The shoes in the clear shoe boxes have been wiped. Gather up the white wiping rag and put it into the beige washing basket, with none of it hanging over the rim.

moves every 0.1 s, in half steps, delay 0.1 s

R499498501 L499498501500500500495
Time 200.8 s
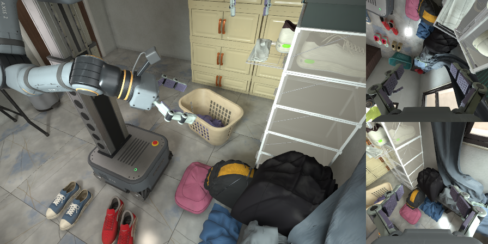C544 R496583352585550515514505401106e375567380 L555569453495590457600505500106e488549506

L502504504500504494500
L510514507502512486491
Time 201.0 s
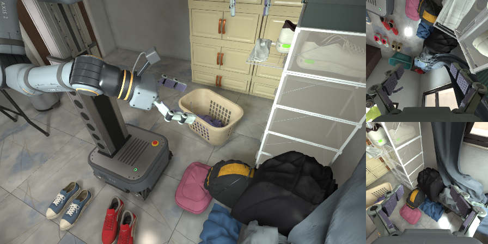C544 R496583352585550515514505401106e375567380 L555569453495590457600505500106e488549506

L520530513505522474500
L529542519507530466494
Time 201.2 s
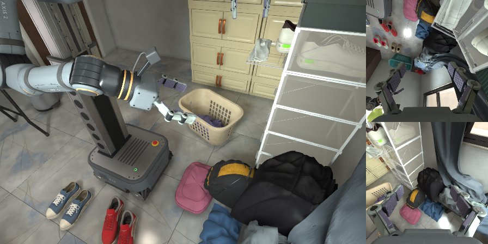C544 R496583352585550515514505401106e375567380 L556570453498590457600501496097e487549506

L535550524510536457500
L536554528511542453494
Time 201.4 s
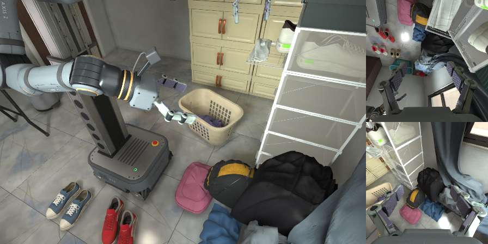C544 R496583352585550515514505401106e375567380 L559574455503591459599491487092e487550506

L539554531517544450500
L538552535519546450495
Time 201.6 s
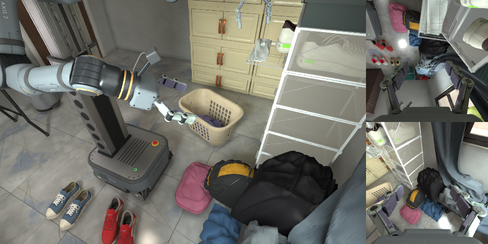C544 R496583352585550515514505401106e375567380 L562579457510591461594479475087e485552508

L535548536524546451500
L534546537525548452495
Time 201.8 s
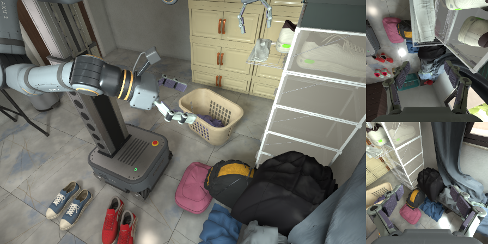C544 R496583352585550515514505401106e375567380 L566583460519591464586467461082e483555509

L531542537528548455500
L530540539530548456495
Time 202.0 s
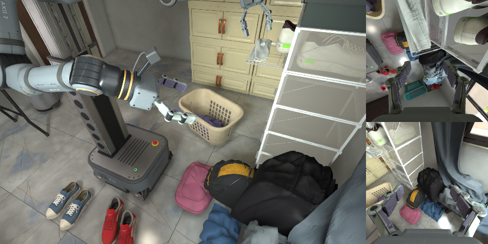C544 R496583352585550515514505401106e375567380 L569587462526591467575460448077e481557510

L530536539531548458500
L527534539534548458495
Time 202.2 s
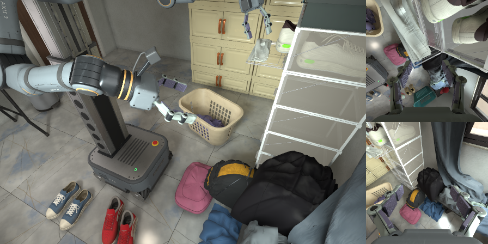C544 R496583352585550515514505401106e375567380 L572591465533590471562456435073e480559512

L524532539537546460500
L521530536538546462495
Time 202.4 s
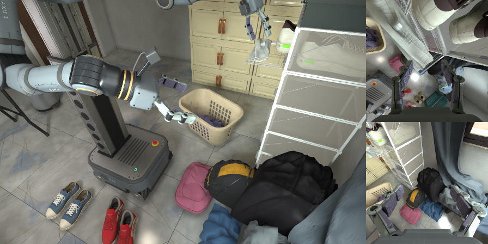C544 R496583352585550515514505401106e375567380 L574594468540588474546456423068e478560513

L521526536540546463500
L518524536541546465500
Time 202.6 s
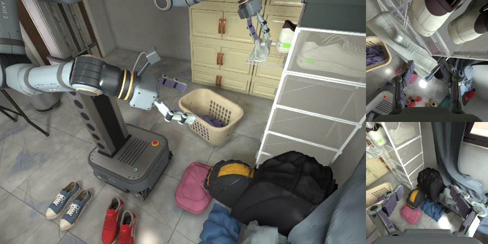C544 R496583352585550515514505401106e375567380 L576596471546586478531461413063e476562514

L517520535543546466500
L514520535544546467500
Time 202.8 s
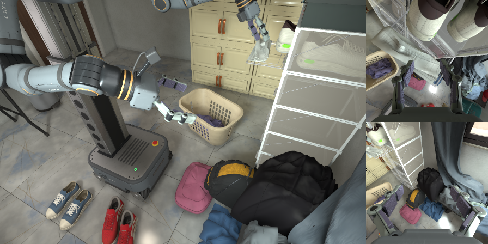C544 R496583352585550515514505401106e375567380 L578598474552583481515469406063e474564516

L512516531541542470500
L508512527537536475500
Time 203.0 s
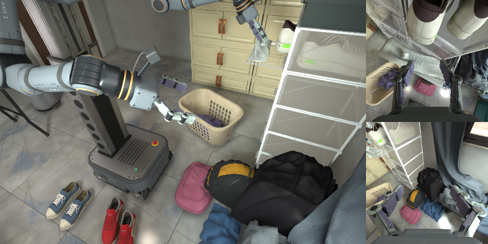C544 R496583352585550515514505401106e375567380 L579600477558580484500480402063e472565517

L505510521530528479500
L503506517522522485500
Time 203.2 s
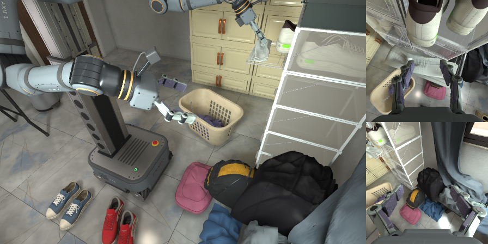C544 R496583352585550515514505401106e375567380 L580601479562577486489491401063e470566518

L502504510514514491500
hold
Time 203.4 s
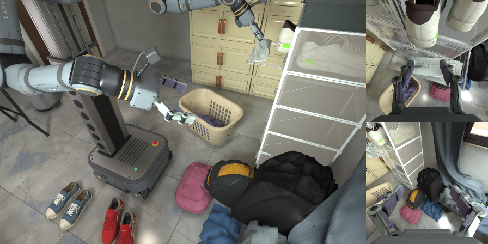C544 R496583352585550515514505401106e376567380 L581602480564576487482498402063e469567519

hold
L499498501501500499500
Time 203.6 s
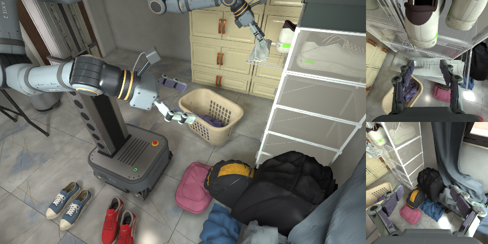C544 R496583352585550515514505401106e376567380 L581602480565575487480500402063e469567519

hold
hold
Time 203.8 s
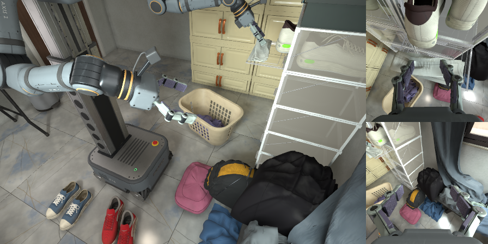C544 R496583352585550515514505401106e376567380 L581602480565575487480500402063e469567519

hold
L499502501
L499506501
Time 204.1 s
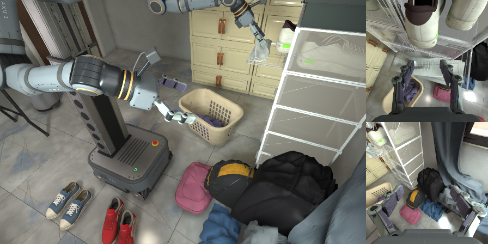C544 R496583352585550515514505401106e376567380 L581602481565575487481500402063e469567519

L499510501
L497512500
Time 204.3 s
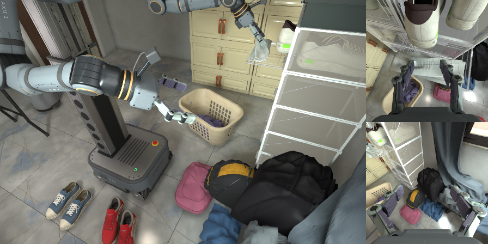C544 R496583352585550515514505401106e376567380 L581603481565575487481500402063e469567519

L497512500
L496512502500502500500
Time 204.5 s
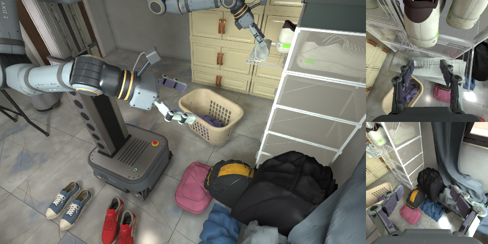C544 R496583352585550515514505401106e376567380 L581604481565575487481500402063e469567519

L499512501
L499512501
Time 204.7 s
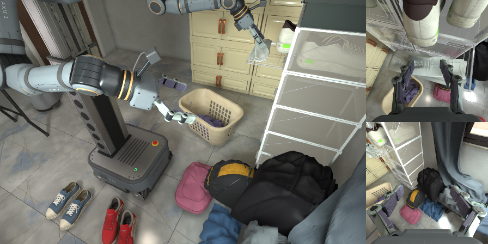C544 R496583352585550515514505401106e376567380 L581605480565575487480500402063e468567519

L499512501
L497510500
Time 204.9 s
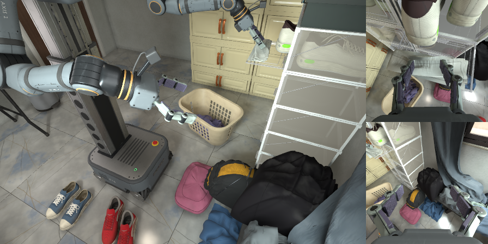C544 R496583352585550515514505401106e376567380 L581607481565575487480500402063e468567519

L496512502
L497510500
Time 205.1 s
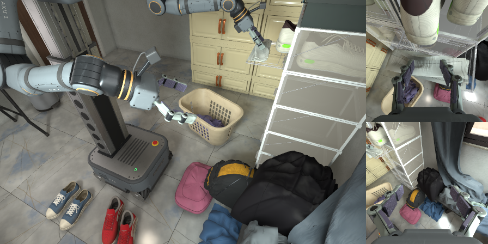C544 R496583352585550515514505401106e376567380 L581608481565575487480500402063e468568519

L499510501
L499508501
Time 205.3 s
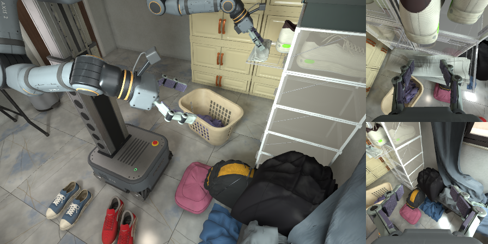C544 R496583352585550515514505401106e376567380 L581609481565575487480500402063e468568519

L499508501
L497508500
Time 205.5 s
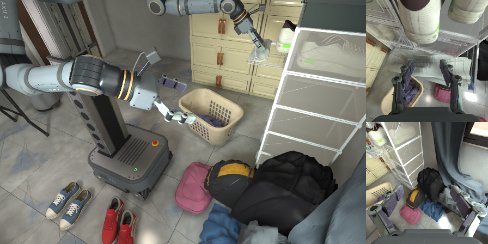C544 R496583352585550515514505401106e376567380 L581609481565575487480500402063e468568519

L497508500
L499508501
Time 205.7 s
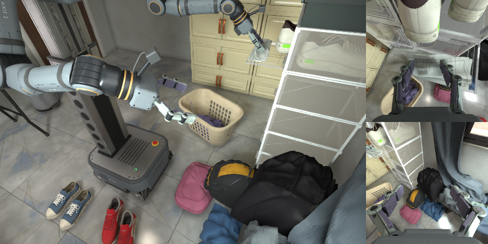C544 R496583352585550515514505401106e376567380 L581610481565575487480500402063e468568518

L499508501
L499508501
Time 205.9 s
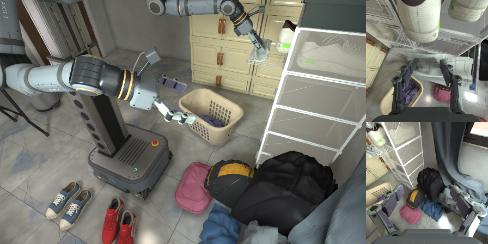C544 R496583352585550515514505401106e376567380 L581611480565575487480500402063e468568518

L499498501
hold
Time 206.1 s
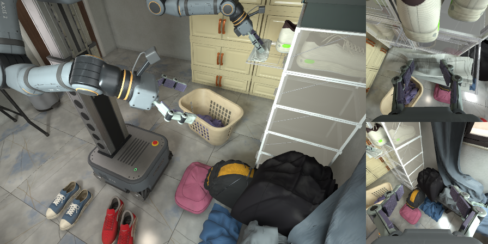C544 R496583352585550515514505401106e376567380 L581611480565574487480500402064e468568518

L499498501
hold
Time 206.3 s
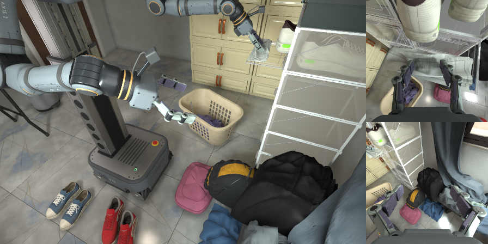C544 R496583352585550515514505401106e376567380 L581611480565575487480500402063e468568518

hold
hold
L497498503500500500460
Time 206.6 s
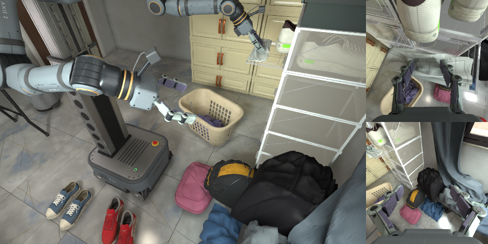C544 R496583352585550515514505401106e376567380 L581611480565575487480500402063e468568518

L496496502500500500490
L496496502500500500490
L496496502500500500490
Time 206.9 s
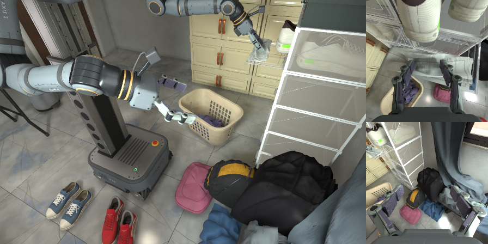C544 R496583352585550515514505401106e376567380 L581611481565575487480500402063e468568518

L496496502500500500490
L496496502500500500490
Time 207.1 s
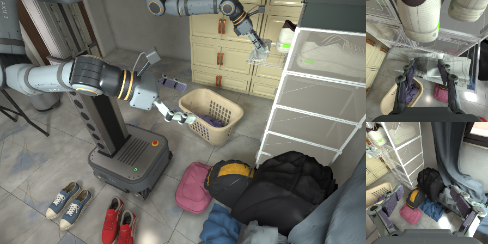C544 R496583352585550515514505401106e376567380 L581611481565575487480500402053e468568519

L496496502500500500490
L497498503500500500490
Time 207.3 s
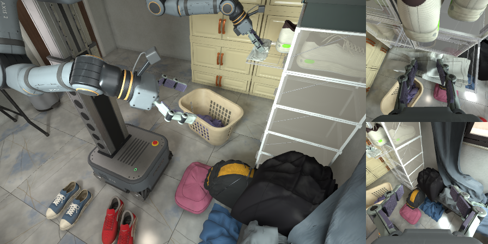C544 R496583352585550515514505401106e376567380 L580610481565575487480500402043e467568519

L499498501500500500490
L499498501500500500490
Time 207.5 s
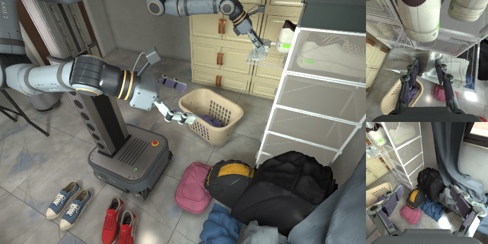C544 R496583352585550515514505401106e376567380 L580610481565575487480500402037e467568519

L499498501500500500490
L499498501500500500490
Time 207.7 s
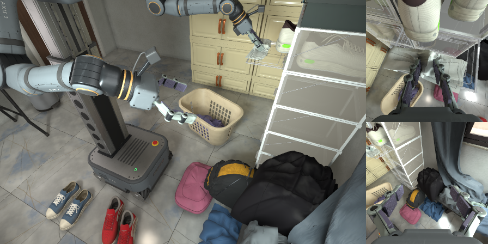C544 R496583352585550515514505401106e376567380 L580610481565575487480500402027e467568519

L499498501500500500490
L499498501500500500491
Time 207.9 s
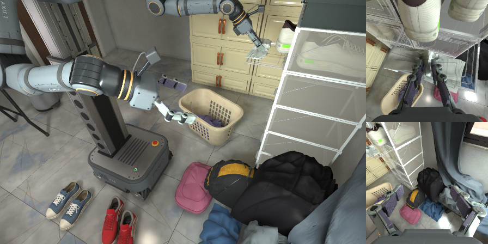C544 R496583352585550515514505401106e376567380 L580610481565575487480500402017e467568519

L497498500500500500494
hold
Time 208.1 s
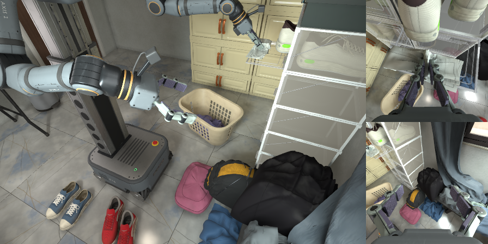C544 R496583352585550515514505401106e376567380 L580610481565575487480500402007e467568519

L497492503
L495478509
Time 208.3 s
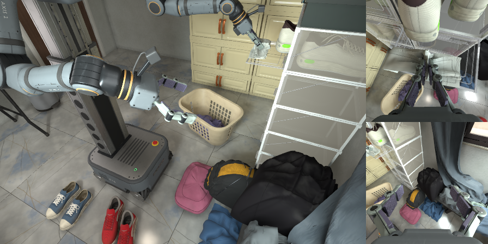C544 R496583352585550515514505401106e376567380 L580610481565575487480500402006e467568519

L491460519500498500500
L487442534500496500490
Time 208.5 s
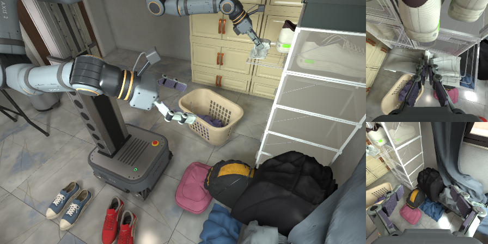C544 R496583352585550515514505401106e376567380 L580609481565575487480500402006e467568519

L482436557500494500500
L476444587501490499500
